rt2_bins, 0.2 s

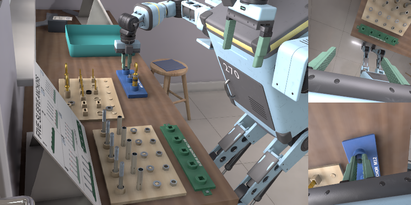R 352 -511 58, 0 -1 -100, -99 14 0, 14. L 368 278 419, 0 0 -100, 0 -100 0, 110. Base. Camera 907 907 689, -40 -79 -47, -91 41 9

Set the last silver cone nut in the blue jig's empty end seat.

0 128 128 128 128 128 128 197 128 128 128 128 128 128 0 128 128 128
